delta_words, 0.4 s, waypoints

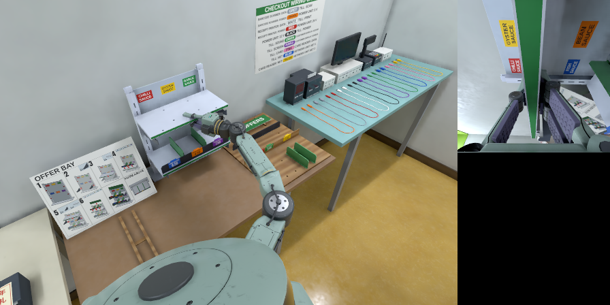R -209 618 934, -88 -2 48, -2 100 2, 12. Base. Camera 983, -3 66 75, 100 5 0

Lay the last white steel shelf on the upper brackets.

R down 9 tipaway 1 close 11 B500500500
